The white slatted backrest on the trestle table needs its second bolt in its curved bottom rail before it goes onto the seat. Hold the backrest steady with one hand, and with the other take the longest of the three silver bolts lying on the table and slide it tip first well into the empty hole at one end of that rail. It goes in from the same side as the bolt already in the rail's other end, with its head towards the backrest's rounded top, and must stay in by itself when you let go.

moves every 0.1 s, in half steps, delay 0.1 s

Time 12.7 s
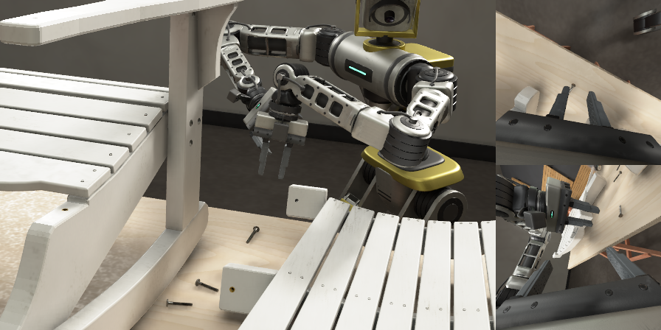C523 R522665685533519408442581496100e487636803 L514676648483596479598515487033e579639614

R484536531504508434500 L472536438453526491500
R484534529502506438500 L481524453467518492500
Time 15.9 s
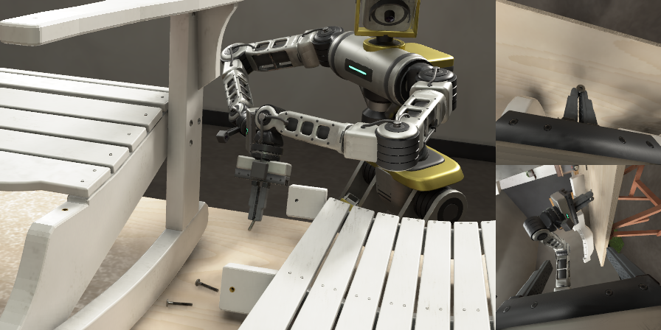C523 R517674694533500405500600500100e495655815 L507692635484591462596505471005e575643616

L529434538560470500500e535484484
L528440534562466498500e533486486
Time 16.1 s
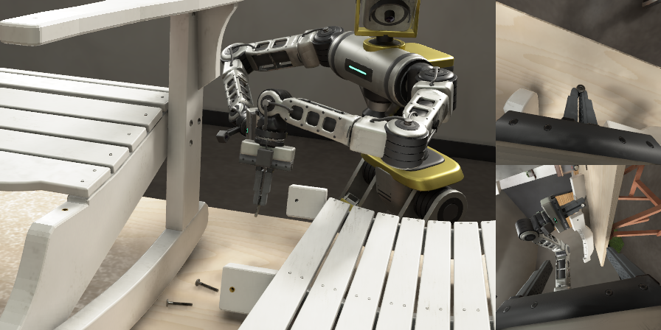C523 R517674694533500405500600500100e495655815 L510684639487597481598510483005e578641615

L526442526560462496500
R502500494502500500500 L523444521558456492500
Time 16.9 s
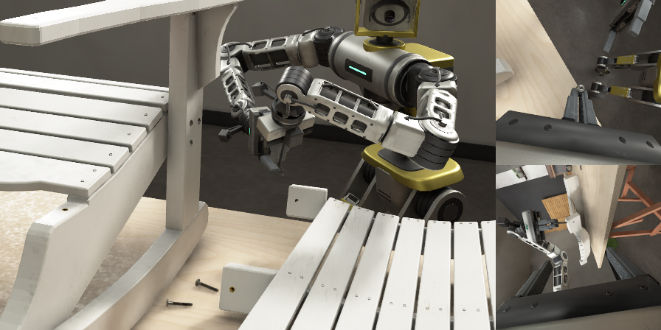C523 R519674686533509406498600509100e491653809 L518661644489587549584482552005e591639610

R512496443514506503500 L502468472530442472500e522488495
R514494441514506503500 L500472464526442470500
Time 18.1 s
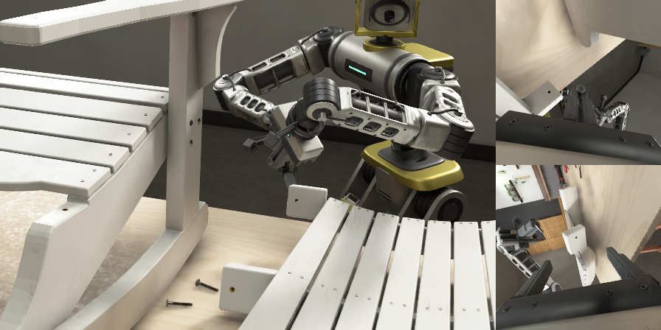C523 R529672648513519403498598519100e492664768 L515652613467579552450439561005e597633609

R516508443484504499500 L511534455499442460500
R515508449484504499500 L520540463497444458500
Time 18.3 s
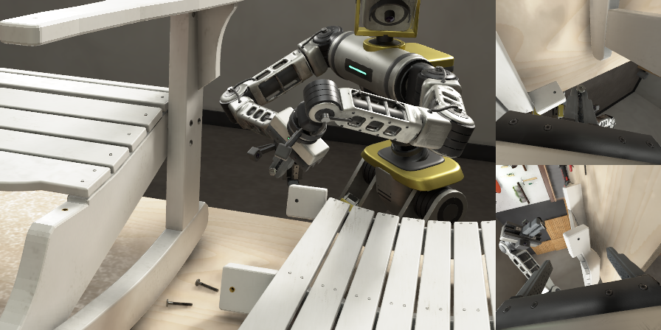C523 R531673641511513401499599513100e496671763 L516655608468583545429447547005e597632609

R513510457486502499500 L526544472497446454500
R510510465488500499500 L531546482497452454500
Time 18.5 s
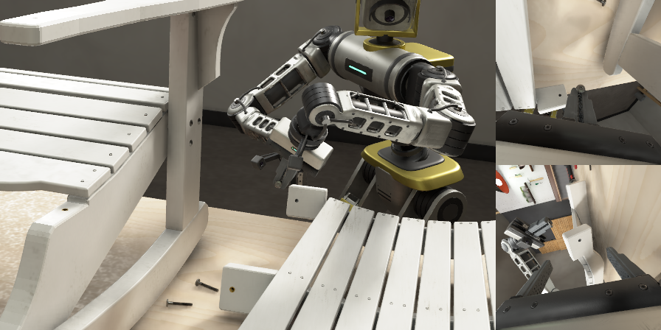C523 R532674636510507401499600507100e502677759 L518660604473589538414461531005e597631609

R508508471490500499500 L532544492497458456500
R509508479494500498500 L528536498498468464500
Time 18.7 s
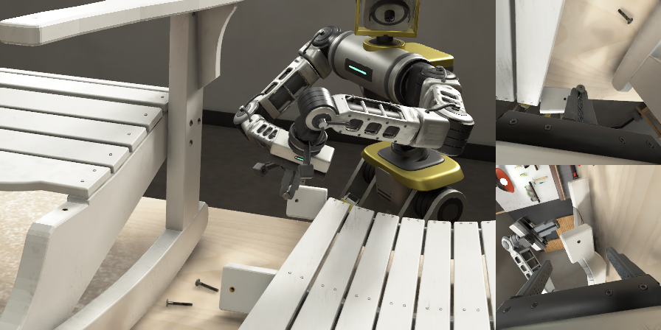C523 R533675632511503401500600503100e506681756 L522665602483593533404477516005e597631609

R505508486496500498500 L520522501498480476500
L510510499499490488500
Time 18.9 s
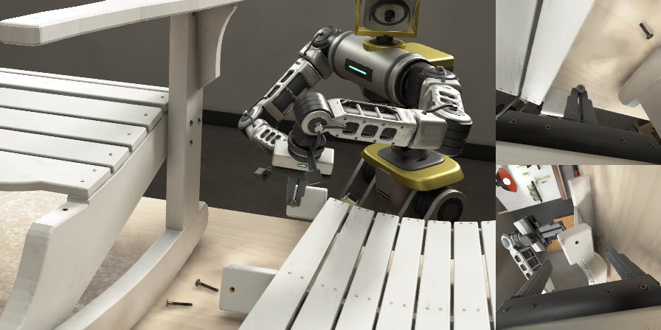C523 R534676630511501401500600501100e509683754 L525668602491595531401489505005e596631609

R502502498
hold
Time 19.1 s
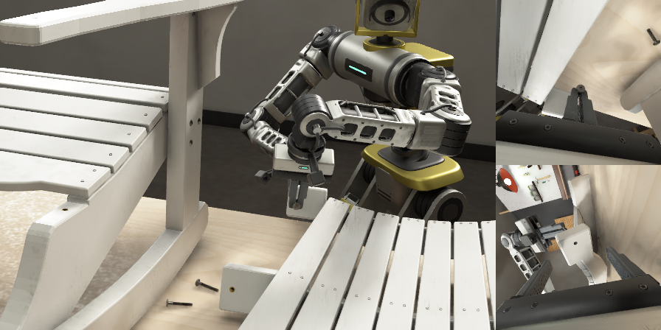C523 R534676629511500401500600500100e511684754 L525669602493595530400492502005e596631609

hold
R501500484 L501502508
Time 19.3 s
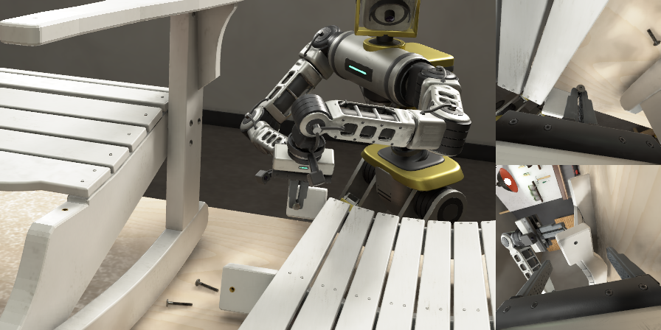C523 R535676629511500401500600500100e511684753 L525669602493595530400492502005e596631609

R502500466 L501504514
R503498456 L503508518
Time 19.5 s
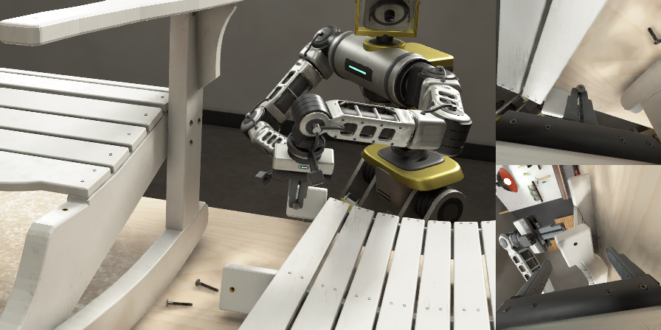C523 R535676627511500401500600500100e511684752 L525669603493595530400492503005e596632609

R503500456500500502500 L503508520
R504500466 L503506520
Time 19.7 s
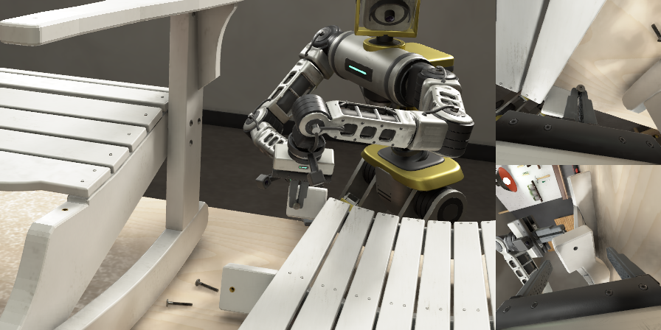C523 R535676622511500401500600500100e513682748 L526670605493595530400492503005e597632609

R504500476 L501504514
R501500488 L501502508
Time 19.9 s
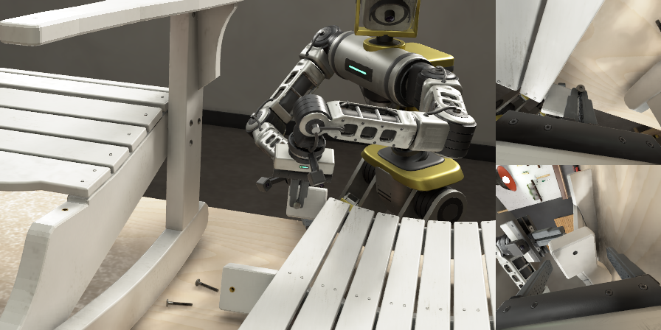C523 R535676619511500401499600500100e514681744 L526671607493595530400492503005e598632609

R500500496 L500500502
hold
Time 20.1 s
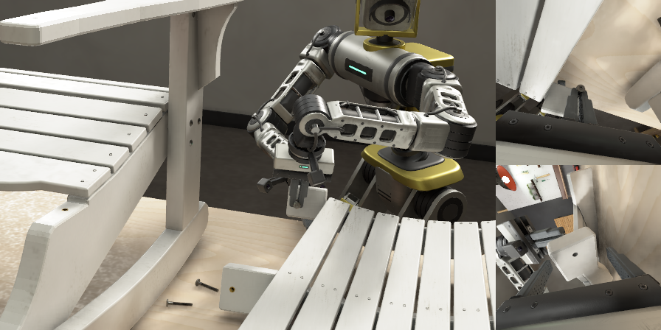C523 R535676618511500401499600500100e515681743 L526671608493595530400492503005e599633609

R500500500500500500460
R500500500500500500460
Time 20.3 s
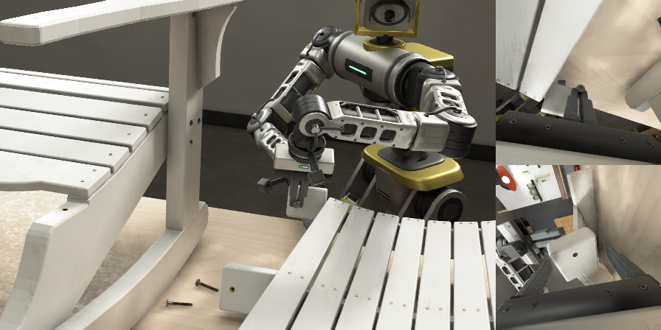C523 R535676617511500401499600500100e515681743 L526671608493595530400492503005e599633609

R500500500500500500460
R500502500500500500460
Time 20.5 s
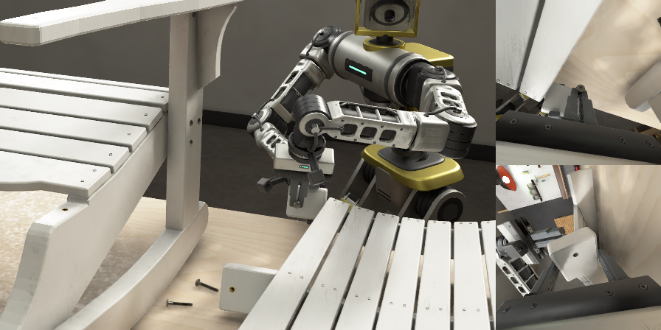C523 R535676617511500401499600500069e515681743 L526671608493595530400492503005e599633609

R500502500500500500490
R500502500500500500490
R500502500500500500490
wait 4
L500502506
L501504510
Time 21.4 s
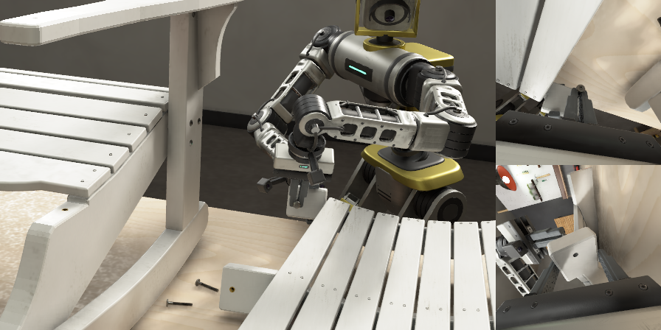C523 R535676617511500401500600500069e515681743 L526671608493595530400492503005e598633609

L501504512
L501504510
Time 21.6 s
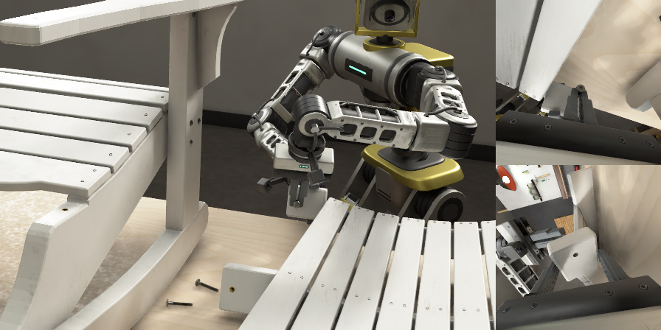C523 R535676617511500401500600500069e515681743 L526671609493595530400492503005e599633609

L501502508
L502500504
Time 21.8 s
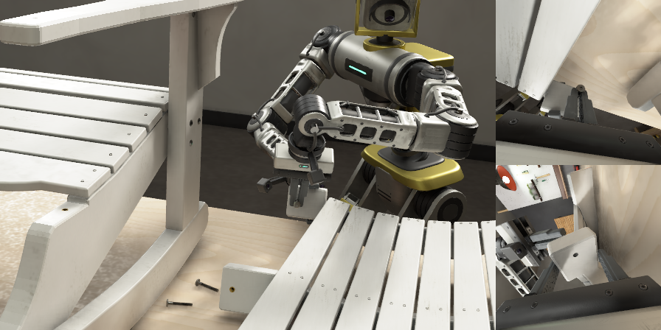C523 R535676617511500401500600500069e515681743 L526672610493595530400492503005e599633609

L504500504
L506502504
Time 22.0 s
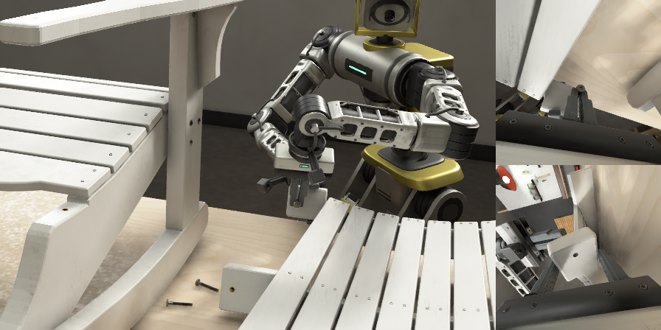C523 R535676617511500401500600500069e515681743 L526672610493595530400492502005e600633609

L506502504
L506502504
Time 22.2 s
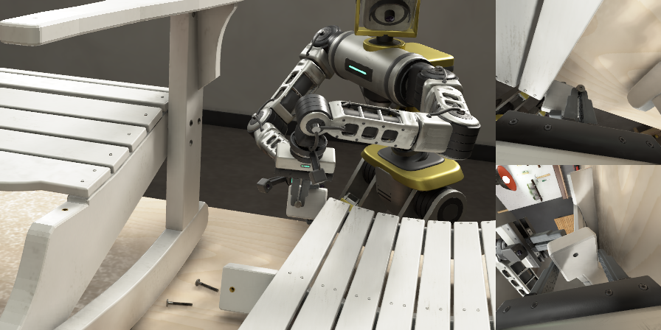C523 R536676617511500401500600500069e515681743 L527672610492595530400491502005e600633609

L506502502
L506500500500502498500
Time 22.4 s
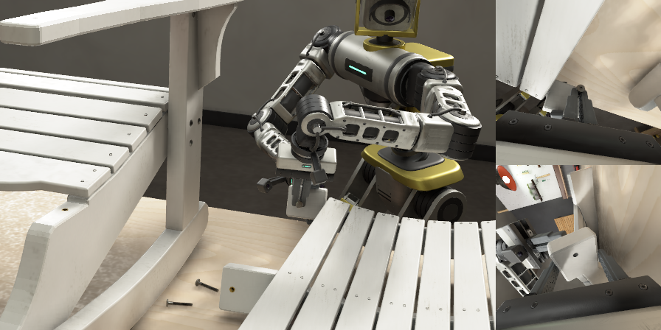C523 R536676617511500401500600500069e515681743 L527672611493595530400491502005e601633609

L502500502500508496500
L500502504500512496500
